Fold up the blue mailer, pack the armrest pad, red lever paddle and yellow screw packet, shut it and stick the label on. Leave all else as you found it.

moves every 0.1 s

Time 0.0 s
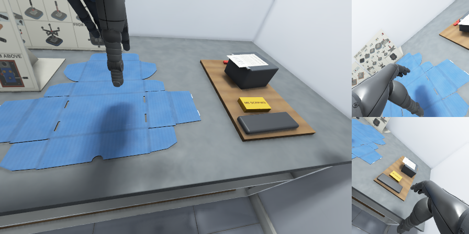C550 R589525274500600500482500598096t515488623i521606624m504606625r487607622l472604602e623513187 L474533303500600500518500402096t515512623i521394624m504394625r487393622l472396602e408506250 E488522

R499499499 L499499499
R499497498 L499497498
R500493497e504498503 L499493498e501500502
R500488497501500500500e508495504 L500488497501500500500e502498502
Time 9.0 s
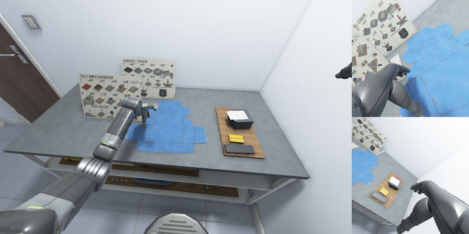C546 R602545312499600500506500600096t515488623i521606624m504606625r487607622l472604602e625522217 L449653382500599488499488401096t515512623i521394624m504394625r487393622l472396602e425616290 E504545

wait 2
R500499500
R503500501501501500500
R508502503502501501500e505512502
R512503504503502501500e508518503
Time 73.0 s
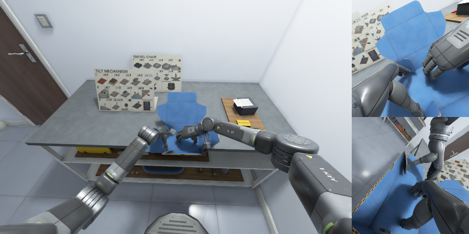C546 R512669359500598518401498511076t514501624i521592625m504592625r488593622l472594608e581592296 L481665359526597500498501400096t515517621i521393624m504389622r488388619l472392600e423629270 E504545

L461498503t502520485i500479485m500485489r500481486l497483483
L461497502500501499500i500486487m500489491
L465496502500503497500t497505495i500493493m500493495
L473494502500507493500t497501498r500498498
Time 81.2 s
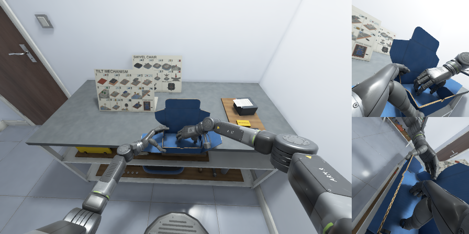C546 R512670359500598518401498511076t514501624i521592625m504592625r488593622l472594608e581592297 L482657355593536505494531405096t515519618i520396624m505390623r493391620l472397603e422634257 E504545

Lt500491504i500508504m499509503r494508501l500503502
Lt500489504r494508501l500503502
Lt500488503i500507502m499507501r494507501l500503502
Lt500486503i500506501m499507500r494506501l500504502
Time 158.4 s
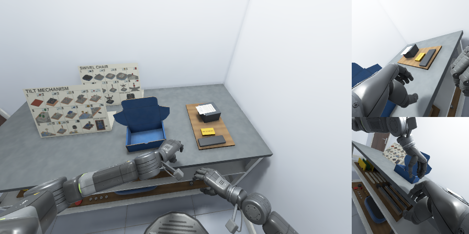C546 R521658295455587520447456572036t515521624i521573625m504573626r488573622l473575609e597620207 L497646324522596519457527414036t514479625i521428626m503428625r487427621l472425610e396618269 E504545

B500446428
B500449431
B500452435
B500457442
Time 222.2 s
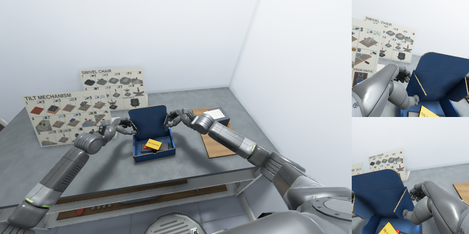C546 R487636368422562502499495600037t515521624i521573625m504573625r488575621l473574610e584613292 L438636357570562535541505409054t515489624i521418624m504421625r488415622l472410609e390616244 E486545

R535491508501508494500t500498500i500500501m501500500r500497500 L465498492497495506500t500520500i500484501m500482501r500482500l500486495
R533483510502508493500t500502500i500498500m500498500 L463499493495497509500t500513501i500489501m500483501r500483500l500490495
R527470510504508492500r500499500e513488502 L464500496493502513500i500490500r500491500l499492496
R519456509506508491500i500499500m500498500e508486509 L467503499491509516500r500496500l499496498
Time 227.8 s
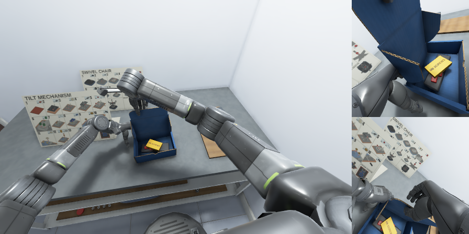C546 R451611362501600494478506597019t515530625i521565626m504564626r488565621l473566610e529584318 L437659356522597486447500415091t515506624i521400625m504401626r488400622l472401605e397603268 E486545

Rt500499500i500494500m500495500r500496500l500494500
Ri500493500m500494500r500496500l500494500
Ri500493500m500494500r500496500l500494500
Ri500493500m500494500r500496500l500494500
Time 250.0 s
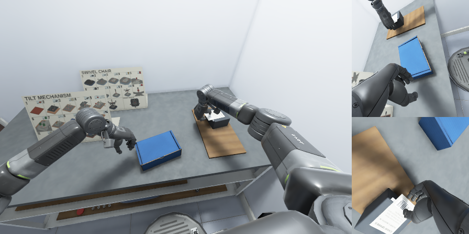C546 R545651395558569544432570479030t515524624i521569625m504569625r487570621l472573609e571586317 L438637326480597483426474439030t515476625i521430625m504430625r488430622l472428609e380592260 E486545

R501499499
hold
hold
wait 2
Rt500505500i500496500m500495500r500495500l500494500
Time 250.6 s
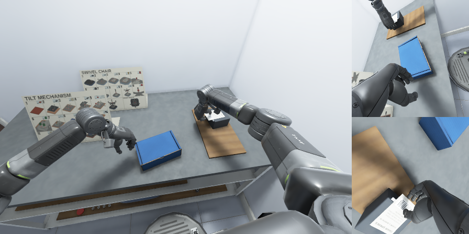C546 R545651395558569544432570479030t515524624i521569625m504569625r487570621l472573609e572586317 L438637326480597483426474439030t515476625i521430625m504430625r488430622l472428609e380592260 E486545

hold
Ri500496500m500495500l501494500
Rt500504500i500496500m500495500r500495500l501495500
Rt500504500i500496500m500495500l500495500
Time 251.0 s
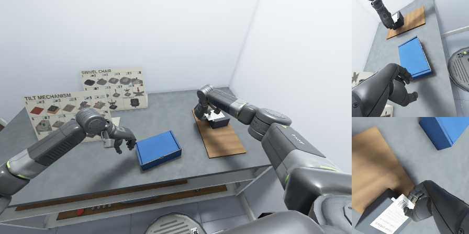C546 R545651395558569544432570479018t516530624i521564625m504562625r487564621l473565609e572586317 L438637326480597483426474439030t515476625i521430625m504430625r488430622l472428609e380592260 E486545

Ri500496500m500495500r500495500l500496500
Rt499504500i500496500m500495500r500495500l500496500
Rt499504500i500496500m500495500r500495500l500495500
Rt500504500i500496500m500495500r500495500
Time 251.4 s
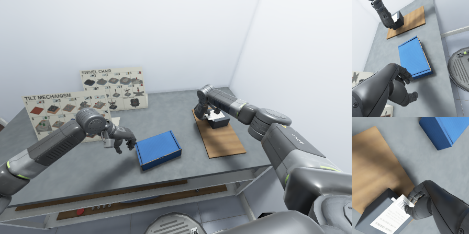C546 R545651395558569544432570479008t515535624i521559625m504556625r487558621l472559609e572586317 L438637326480597483426474439030t515476625i521430625m504430625r488430622l472428609e380592260 E486545

Rt500504500i500496500m500495500r500495500l500495500
Rt500499500i500496500m500495500r500495500l500495500
Ri500496500r500495500
Ri500495500m500499499
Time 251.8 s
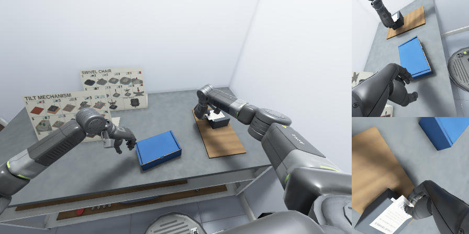C546 R545651395558569544432570479005t515534625i521554625m504552626r487552622l472554609e572586317 L438637326480597483426474439030t515476625i521430625m504430625r488430622l472428609e380592260 E486545

Rt500503499i500498500m500499499r500497500l500498500
Rt501509498i500499499m500498499r500497500l500497500
Rt501513497i500497498m501496499l500497500
Rt502515496i500495498m501494498
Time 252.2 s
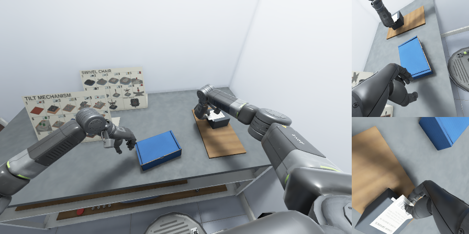C546 R545651395558569544432570479000t515537624i521552624m504553626r487549622l472551609e572586317 L438637326480597483426474439030t515476625i521430625m504430625r488430622l472428609e380592260 E486545

Rm501493497
R500500499500501500500i500495498m500492497r500498500l500499500
hold
Rt501513495
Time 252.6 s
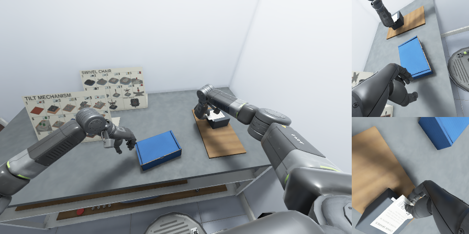C546 R545651395558569544432571480000t515537624i521551624m504552626r487547622l472550609e571586318 L438637326480597483426474439030t515476625i521430625m504430625r488430622l472428609e380592260 E486545

Rt502514495
hold
R500498499
R501495499
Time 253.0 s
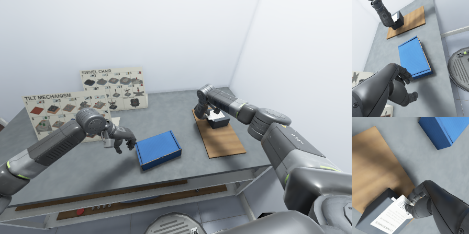C546 R545651395558568544432571480000t515538624i521551624m504552626r487547622l472549609e571586317 L438637326480597483426474439030t515476625i521430625m504430625r488430622l472428609e380592260 E486545

R502491499
R503486500
R504479500
R506473500
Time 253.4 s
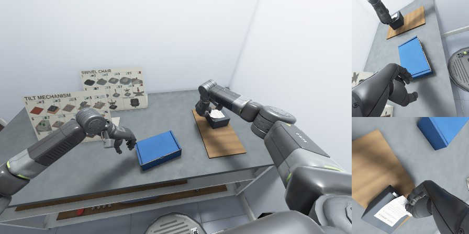C546 R547644395558569544432570480000t515539624i521551624m504550625r487547622l472549609e573583317 L438637326480597483426474439030t515476625i521430625m504430625r488430622l472428609e380592260 E486545

R507470501 L499499499
R508468502i499494498
R508468502
R508468502
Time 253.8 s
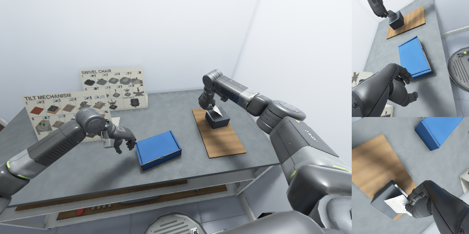C546 R549633396558569544432570480000t515539624i521551624m504549625r487547622l472549609e577578318 L438637326480597483426474439030t515476625i521430625m504430625r488430622l472428609e380592260 E486545

R508472501
R506478500
R503487499
hold
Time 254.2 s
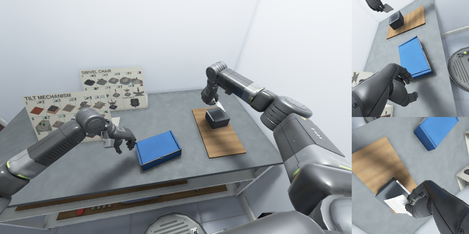C546 R552624397558569544432570480000t515539624i521551624m504549625r487547622l472549609e579575318 L437637326480597483426474438030t515476625i521430625m504430625r488430622l472428609e380592260 E486545

R500498499
hold
hold
R499494497501504502500
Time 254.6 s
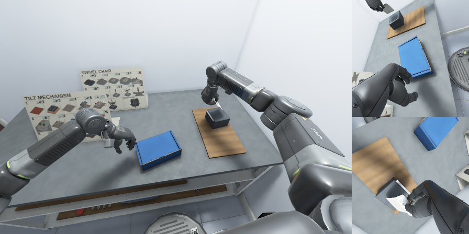C546 R552624396558569543432570480000t515539624i521551624m504549625r487547622l472549609e579574318 L438637326480597483426474439030t515476625i521430625m504430625r488430622l472428609e380592260 E486545

R498488494502509505500
R494480490503516508500e510493497
R490476487503522511500
R484475486503526513500
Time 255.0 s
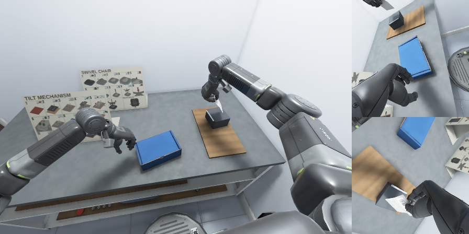C546 R549616392558575531421561502000t515539624i521551624m504549625r487547622l472549609e582572317 L438637326480597483426474439030t515476625i521430625m504430625r488430622l472428609e380592260 E486545

R479477486502528514500
R473481486500529514500
R470486487499528513500
R466489487498528512500 L500499499
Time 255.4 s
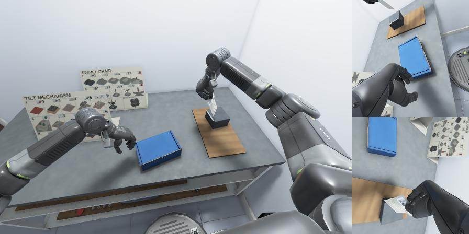C546 R537609386550586508418544536000t515539624i521551624m504549625r487547622l472549609e582572317 L437637326480597483426474439030t515476625i521430625m504430625r488430622l472428609e380592260 E486545

R465491487496529511500t500512496i499493497
R463494487494528511500
R461497487494528510500
R460500486493529509500
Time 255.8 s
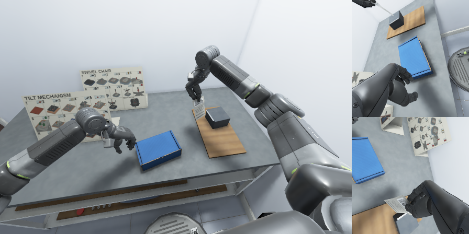C546 R520608380535592483433537565000t515539624i520551624m504549625r487547622l472549609e574574320 L438637326480597483426474439030t515476625i521430625m504430625r488430622l472428609e380592260 E486545

R461502486493529508500
R461504486492529508500e478504505
R461506485491529507500
R462508485490530505500
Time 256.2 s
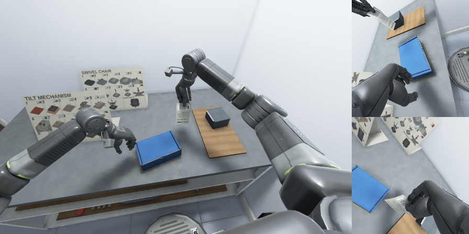C546 R503610373512591460462541583000t515539624i520551624m504549625r487547622l472549609e565577322 L438637326480597483426474438030t515476625i521430625m504430625r488430622l472428609e380592260 E486545

R465510484489530504500
R467511483489530503500
R469513482489530502500
R471514481488530501500
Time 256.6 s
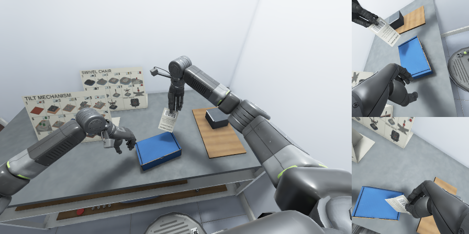C546 R488615365488583446497554584000t515539624i520551624m504549625r487547622l472549609e555581322 L438637326480597483426474439030t515476625i521430625m504430625r488430622l472428609e380592260 E486545

R475516480488530500500
R479517479488530498500
R482518478488530496500
R485518477488530495500e491509496
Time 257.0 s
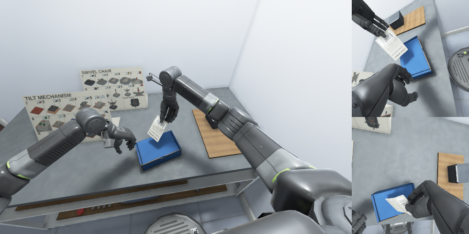C546 R478623356465574442534567566000t515539624i520551624m504549625r487547622l472549609e548588320 L438637326480597483426474439030t515476625i521430625m504430625r488430622l472428609e381592260 E486545

R489518476489528495500e500502499
R494518476489527494500e503501500
R497518477489525493500e503501500
R499514481491519494500e502501500
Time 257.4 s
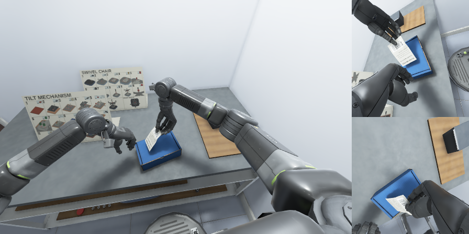C546 R475631347451569447560571537000t515539624i520551624m504549625r487547622l472549609e548589320 L438637326480597483426474439030t515476625i521430625m504430625r488430622l472428609e380592260 E486545

R500508488495512496500e502499500
R501503493497506498500e501499501
Rm501497499
R501499499
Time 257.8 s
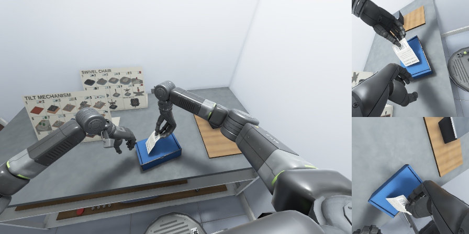C546 R474632345448568448565571529000t515539624i520551624m504550625r487547622l472549609e549589320 L438637326480597483426474439030t515476625i521430625m504430625r488430622l472428609e381592260 E486545

hold
hold
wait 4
R502503500
R503509500
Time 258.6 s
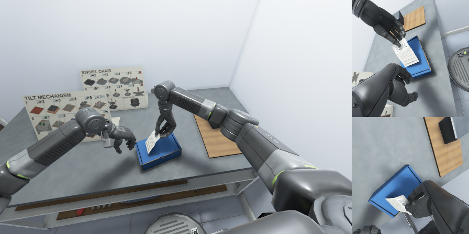C546 R475633345448568448564571529000t515539624i520551624m505550626r487547622l472549609e549589320 L438637326480597483426474438030t515476625i521430625m504430625r488430622l472428609e381592260 E486545

R505515501
R506517502
R508517503
R510515504
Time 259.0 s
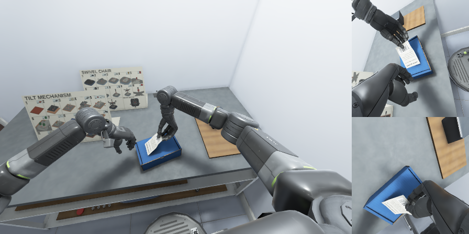C546 R477640346448568448564571529000t515539624i520551624m505550626r487547622l472549609e550592318 L438637326480597483426474438030t515476625i521430625m504430625r488430622l472428609e381592260 E486545

R510514503
R509513503 L503500500
R507511502 L508502502
R505509501 L513505505e508501509
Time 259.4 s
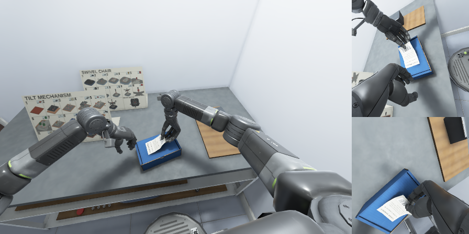C546 R480646348448568448564571529000t515539624i520551624m505550626r487547622l472549609e552594317 L439638326480597483426474438030t515476625i521430625m504430625r488430622l472428609e381592261 E486545

R503507500 L519507507
R503506500 L522508509
R502505500 L523510509
R502505500 L522510509
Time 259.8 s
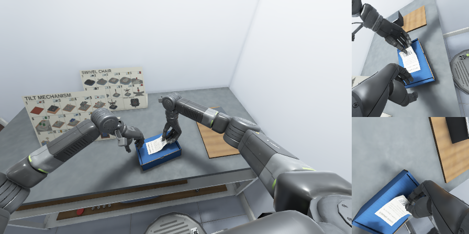C546 R481649348448568448564571529000t515539624i520551624m505550626r487547622l472549609e552595317 L447642330480596483426474439030t515476625i521430625m504430625r488430622l472428609e387594267 E486545

R502504500 L522510509
R502503499 L520510508
R501502499 L516511506
R501501499 L511512504
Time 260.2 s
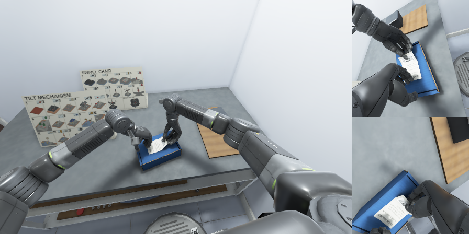C546 R482651348448568448564571529000t515539624i520551624m505550626r487547622l472549609e552596316 L455647334480596483426474439030t515476625i521430625m504430625r488430622l472428609e394597271 E486545

L507513502
R500499499 L505512501
Rt501511496i500493497m500496497 L504510501
L503506501
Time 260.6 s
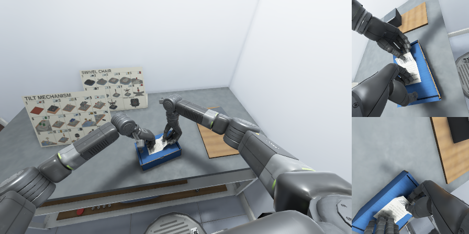C546 R482651348448568448564571529000t515539624i520550624m505550626r487547622l472549609e552596316 L458652335480597483426474439029t515476625i521431625m504430625r488430622l472428609e397599272 E486545

hold
L500502499
hold
Li501496501
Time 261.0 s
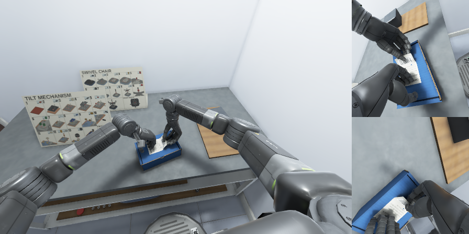C546 R482651348448568448564571529000t515539624i520550624m504550625r487547622l472549609e552596316 L458652336480597484425474438028t515476625i521433625m504432625r488430622l472428609e397600272 E486545

Rt501508497i500495498m500496498 Lm500497501
Rt500503499i500498499m500499499 Li501495501
Rt500499500i500501500m500501500r500501500l500501500
Rt500499500i500502500m500502500r500502500l500502500 Li500494501m499497501
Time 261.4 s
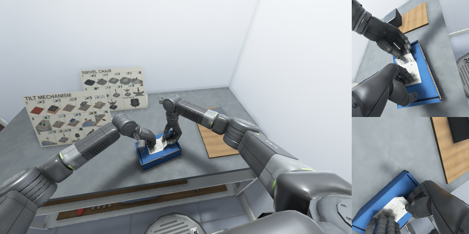C546 R482651348448568448564571529000t515538624i521550624m504551625r487547622l472550609e552596316 L458652336480597484425474438028t515476625i521433625m504432625r488430622l472428609e397600272 E486545

R501498500t500498500i500502500m500502500r500503500l500503500 Lm499496501
Rt500498500i500503500m500502500r500503500l500503500 Li500494501
Rt500494500i500506500m500507500r500507500l499507500 Li500493501
Rt500490500i500513500m500513499r500512500l500512500
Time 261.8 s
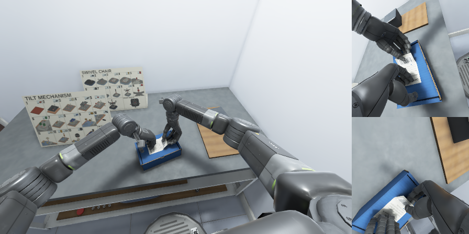C546 R482651348448568448564571529003t515536624i521554624m504554626r487550622l472553609e552596317 L458652336480597484425474438029t515476625i521432625m504431625r488430622l472428609e397600272 E486545

Rt500493500i500515501m500514499r501510500l500512500 Li501493501
Ri500513501m500507500r501508500l500509500
Ri500506501m500505501r500507500l500506500 Li501493502
hold
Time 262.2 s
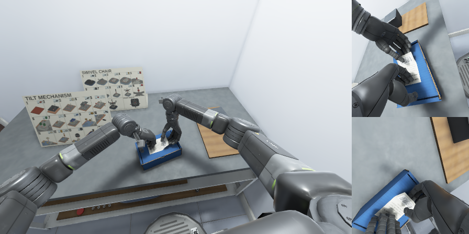C546 R481651349448568448564571529022t515528624i521566624m504565625r488563621l472567609e552596317 L458652336481597484425475438030t515476625i521431625m504430625r488430622l472428609e398600273 E486545

R502501500
R502500500m500504501 Lm501498501
R502499500i501504501
R502498500i501504502 Li500493501
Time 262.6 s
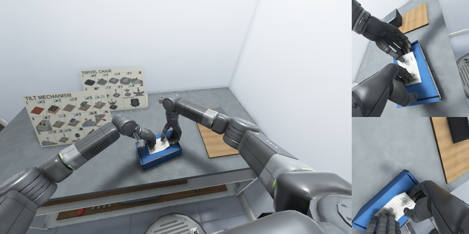C546 R481650349448568448564571529023t515528624i521567625m504566625r487566622l472568609e552595317 L458652336481597484425475438030t515476625i521431626m504430625r488430622l472428609e397600273 E486545

R503497500
R504495501 Lm500499501
R506494501i500501500 Li500492501
R511493504i500498499m499499499
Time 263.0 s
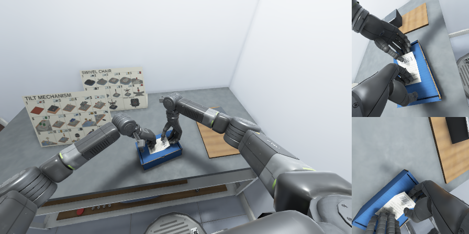C546 R482649349448568448564571529026t515528624i521569626m504569626r487566622l472568609e553595317 L459652336481597484425475438031t515476625i521430626m504429626r488430622l472428609e397600272 E486545

R517493507i500497499m499498499
R523494510i500497499
R529494513m500498500 Li500494500
R535494515 Lm500500501
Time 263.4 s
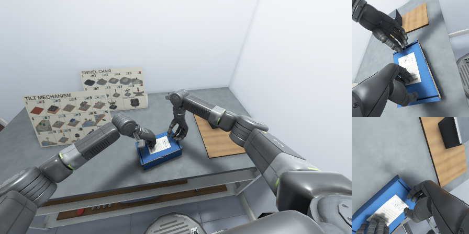C546 R491647353448568448564571529023t515528624i521566625m503567625r487566622l472568609e559593317 L458652336481597484425475438031t515476625i521430626m504429626r488430622l472428609e397600272 E486545

R538496516e522491500
R534502514 Lm499500501
R527510511 Li500496501m499500500
R514521506
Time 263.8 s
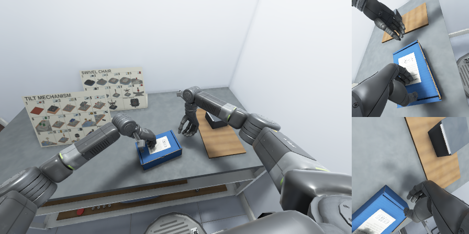C546 R505648359448568448564571529023t515528624i521566625m504566625r487566622l472568609e566591317 L458652336480597484425475438031t515476625i521429625m504431626r488430622l472428609e397600272 E486545

R503529501 Lm500499500
R494530496 Li500497501
R490525495 L499503498
R490517495 L502503499
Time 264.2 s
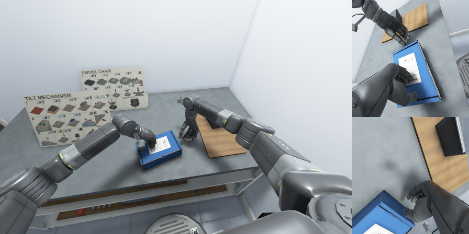C546 R505659359448568448564571529023t515528624i521566625m504566625r487566622l472568609e562596315 L458652336481597484425475438031t515476625i521429625m504430626r488430622l472428609e397600272 E486545

R492508495 L507503501500499501500i501497501
R495503497 L513502504500498501500
L519502506499497501500
L522502507
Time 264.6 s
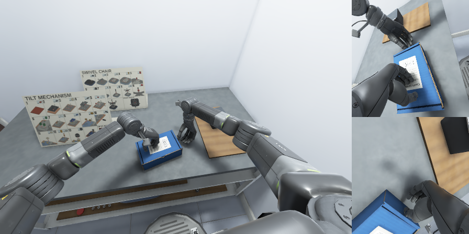C546 R503663358448568448564571529022t514529624i521566625m504566625r487566622l472568609e561597315 L464652338481597483427474436028t515476625i521433625m504432625r488430622l472428609e402600275 E486545

Rt501499501 L521502508500498500500i500493501m501498500
L520502508500497500500i500492502
L520502507i500491502m500497501
Rt501498500 L521501507500498500500m500497501
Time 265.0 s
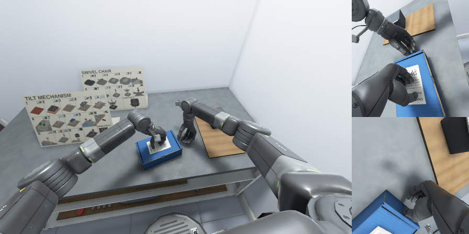C546 R503663358448568448564571529022t515529625i521566625m504566625r487566622l472568609e561597315 L472652342481597482429474434028t515476625i521434625m504431625r488430622l472428609e409600280 E486545

L520502507500497500500i501490501
L516502506i501489501
L511502503500499501500
Rt500498500 L505502501i501489501
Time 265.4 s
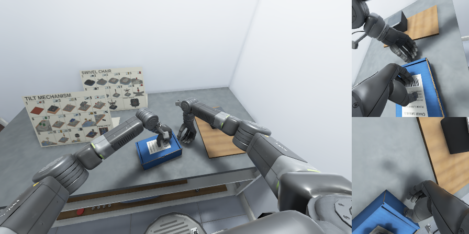C546 R503663358448568448564571529022t515529624i521566625m504566625r487566622l472568609e560597315 L479652345482597482431474432030t515476625i521431625m504430625r488430622l472428609e416600282 E486545

hold
Rt500498501
Lm499498501
Rt500497501
Li500491502
